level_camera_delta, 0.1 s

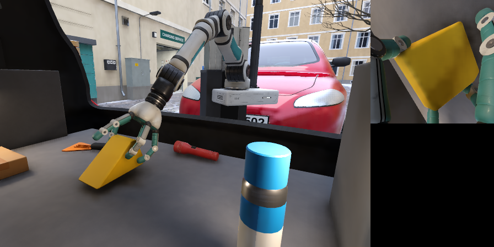R -168 202 528, -49 78 -39, 83 29 -47, 81, tips 0 -58 146, 89 -29 145, 28 40 147, -21 32 147, -90 -30 145. Camera 277, 0 23 97, 100 0 0

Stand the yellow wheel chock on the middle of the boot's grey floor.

R500498500500500500485t500515499i501500500m494487497r504480493l500500500
